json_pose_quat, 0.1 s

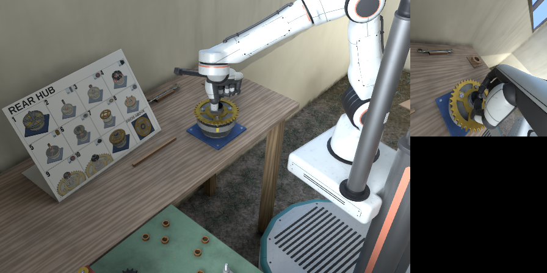R 427 288 107, 2 -3 -100, 61 -79 3, 7, tips 24 47 153, 25 87 155, 9 64 89, -14 61 80, -31 59 72. Base. Camera -481 1053 957, 61 -47 -64, -62 -78 -1
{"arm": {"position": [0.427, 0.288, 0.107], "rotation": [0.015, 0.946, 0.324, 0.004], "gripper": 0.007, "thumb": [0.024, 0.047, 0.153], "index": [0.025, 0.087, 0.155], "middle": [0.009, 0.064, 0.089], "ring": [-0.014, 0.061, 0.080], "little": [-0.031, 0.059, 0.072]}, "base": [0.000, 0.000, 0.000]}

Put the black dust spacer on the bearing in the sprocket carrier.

{"arm": {"position": [0.427, 0.288, 0.109], "rotation": [0.015, 0.946, 0.323, 0.002], "gripper": 0.003, "thumb": [0.025, 0.049, 0.153], "index": [0.025, 0.085, 0.155], "ring": [-0.014, 0.060, 0.080], "little": [-0.030, 0.059, 0.072]}}
